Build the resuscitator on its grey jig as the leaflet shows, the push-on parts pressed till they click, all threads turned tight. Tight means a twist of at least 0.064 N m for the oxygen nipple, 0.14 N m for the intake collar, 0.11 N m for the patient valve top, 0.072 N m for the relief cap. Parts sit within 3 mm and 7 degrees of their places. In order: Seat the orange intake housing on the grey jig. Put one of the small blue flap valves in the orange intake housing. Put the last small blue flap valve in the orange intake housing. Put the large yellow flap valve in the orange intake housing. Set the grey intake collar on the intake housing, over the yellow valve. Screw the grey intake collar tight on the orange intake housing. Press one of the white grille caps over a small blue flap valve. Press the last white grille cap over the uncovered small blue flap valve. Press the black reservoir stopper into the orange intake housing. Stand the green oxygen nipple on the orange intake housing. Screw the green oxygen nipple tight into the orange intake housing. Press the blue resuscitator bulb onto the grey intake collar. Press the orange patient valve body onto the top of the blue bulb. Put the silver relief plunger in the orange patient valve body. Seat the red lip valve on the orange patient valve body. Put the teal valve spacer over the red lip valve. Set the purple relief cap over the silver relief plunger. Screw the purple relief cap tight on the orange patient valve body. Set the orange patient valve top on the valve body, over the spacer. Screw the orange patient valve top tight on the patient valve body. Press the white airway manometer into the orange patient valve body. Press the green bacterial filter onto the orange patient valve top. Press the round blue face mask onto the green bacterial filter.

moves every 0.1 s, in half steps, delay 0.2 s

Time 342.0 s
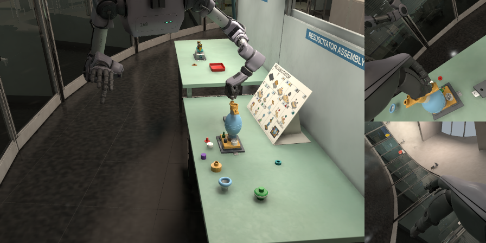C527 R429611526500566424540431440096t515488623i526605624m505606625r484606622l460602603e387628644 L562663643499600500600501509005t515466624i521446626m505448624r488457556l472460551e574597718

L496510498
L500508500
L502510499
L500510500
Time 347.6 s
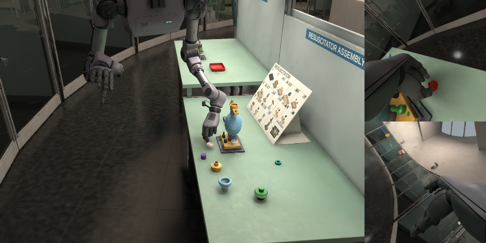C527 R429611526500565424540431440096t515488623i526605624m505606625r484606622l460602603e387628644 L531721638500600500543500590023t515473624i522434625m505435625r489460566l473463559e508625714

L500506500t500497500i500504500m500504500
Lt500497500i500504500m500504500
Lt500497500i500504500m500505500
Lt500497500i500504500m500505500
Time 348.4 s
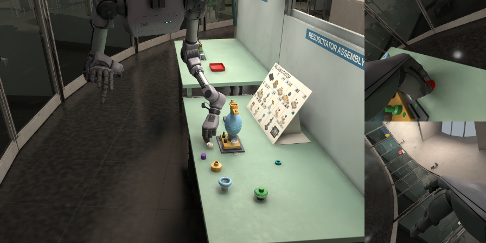C527 R429611526500566424540431440096t515488623i526605624m505606625r484606622l460602603e387628644 L530723639500600500543500590009t515468624i521443626m505446625r489460566l473463559e508625712

Lt501489497i500505498m500502498r500500497l500500497
Lt501491497
Lt501491498i500506499m500503499r500500497
Lt501492498i499506498r500500497l500500498
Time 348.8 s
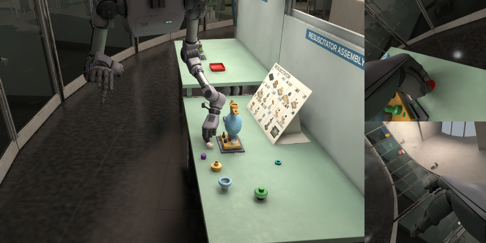C527 R429611526500566424540431440096t515488623i526605624m505606625r484606622l460602603e387628644 L530723639500600500543500590007t515466624i521443625m505447625r489460564l473463558e508625712

L500498500l500500498
L500494500r500500497l500500498
L500480500r500499497l500500498
L500464500500502500500
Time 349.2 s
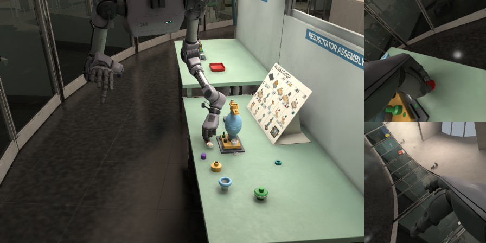C527 R429611526500566424540431440096t515488623i526605624m505606625r484606622l460602603e387628644 L530723639500600500543500590006t515466624i521443625m505447625r489460561l473463555e508625712

L501448502500510500500r500499497l500499498
L503434501500518500500
L506420498500524500500t501490497i499507498r500499498
L508408497500528500500t501489497m500504498l500499499
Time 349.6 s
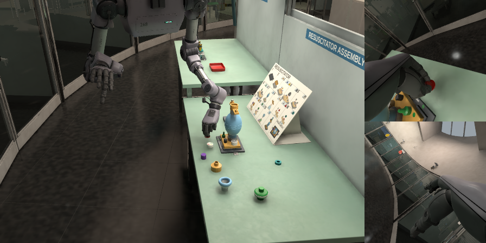C527 R429611526500566424540431440096t515488623i526605624m505606625r484606622l460602603e387628644 L530713639500600500548500588006t515466624i521443625m505447625r488459557l473462553e508624716

L514404496501528502500t502488496i499508497r500499499
L518404495501528502500l500499499
L528404492498530501500r500499500l500499499
L533406488499530503500
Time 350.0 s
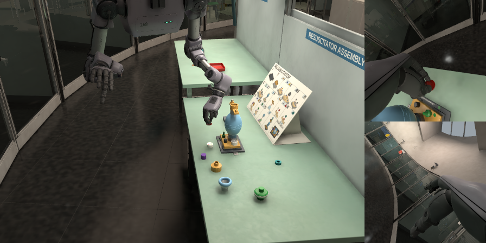C527 R429611526500566424540431440096t515488623i526605624m505606625r484606622l460602603e387628644 L533693638501600500565500576006t515466624i521443626m505447625r488458556l473461552e514621722

L544412486501530502500
L553416483501530502500
L564426481500528500500
L568438480500526500500
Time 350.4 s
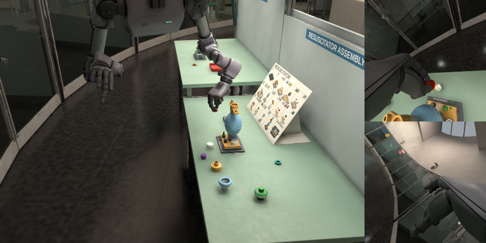C527 R429611526500566424540431440096t515488623i526605624m505606625r484606622l460602603e387628644 L541673636500600500581500559005t515466624i521443625m505447625r488457556l472460551e535617724

L566450481501524502500t501491497m500503498
L564464481501522502500t501493498i499507498m500502499
L554484485500518500500
L540504489498514501500
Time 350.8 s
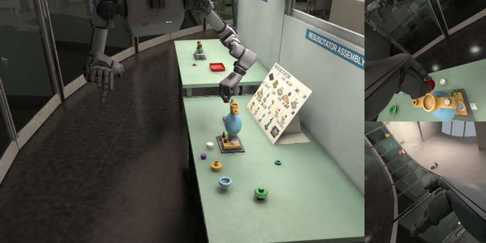C527 R429611526500566424540431440096t515488623i526605624m505606625r484606622l460602603e387628644 L555660632500600500591500542006t515466624i521443625m505448624r488457556l472460551e565605719

L525514494500510500500
L510518496500506500500
L500514500
L498506501
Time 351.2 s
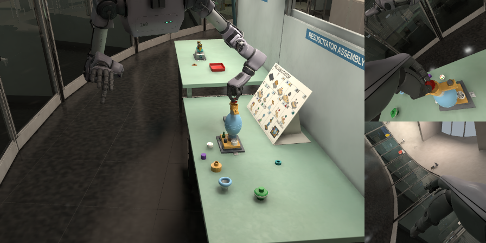C527 R429611526500565424540431440096t515488623i526605624m505606625r484606622l460602603e387628644 L563661629500600500594500533006t515466624i521443626m505447625r488457556l472460551e570604713

hold
hold
hold
hold
hold
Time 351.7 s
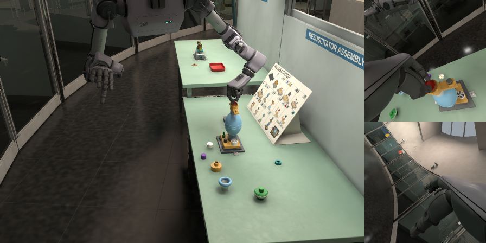C527 R429611526500566424540431440096t515488623i526605624m505606625r484606622l460602603e387628644 L563662629500600500594500533006t515466624i521443626m505447625r488457556l472460551e568606712

L499504498506502487500
L497508499508502476500
L493508497507500481500t502491498
L497506499505498490500t502490497i499507497
L496504498t502492498m500501500
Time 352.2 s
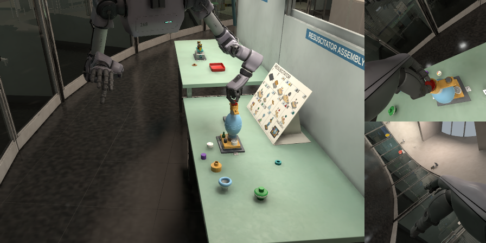C527 R428611526500565424540431440096t515488623i526605624m505606625r484606622l460602603e387628644 L562663629510599503594489532006t515466624i521443626m505447625r488457556l472460551e563612710

L492502498t501492498
L497502499497500507500
L503502501494500513500
L508502502493500519500
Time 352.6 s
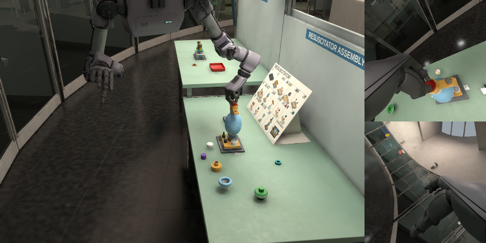C527 R429611526500565424540431440096t515488623i526605624m505606625r484606622l460602603e387628644 L562664629513599505594487533006t515467624i521443625m505447625r488457556l472460551e557616708

L507504503493500519500
L507506503
L503506501498500504500
L500504500
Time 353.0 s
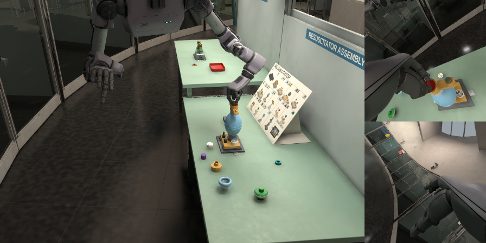C527 R429611526500566424540431440096t515488623i526605624m505606625r484606622l460602603e387628644 L563665629501600500594499533006t515466624i521443625m505447625r488457556l472460551e565610711

hold
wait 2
Lt501496499i500503499
Lt500501500i500501500m500501500
Li500499500m500499500
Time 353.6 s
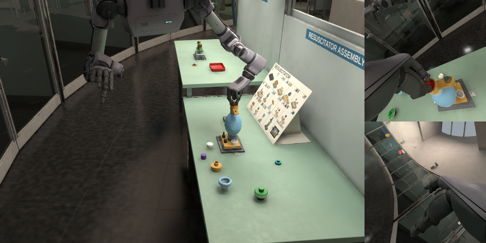C527 R429611526500566424540431440096t515488623i526605624m505606625r484606622l460602603e387628644 L563666629500600500594500533006t515466624i521443625m505447625r488457556l472460551e566609711

hold
Lt500501500i500499500m500498500
Li500499500m500498500
Lt500505500i501495500m500494500
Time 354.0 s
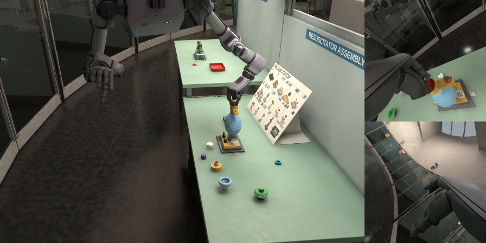C527 R429611526500566424540431440096t515488623i526605624m505606625r484606622l460602603e387628644 L563666629500600500594500533009t515468624i521442625m505447625r488457556l472460551e566609711

Lt500508500i501491500m500488500r500502504l500501504
Lt500510500i501489500m500485500r500501505
Lt500511500i501489500m500485500r500501505l500501504
Lt500511500i501489500m500487500r500501505l500501504
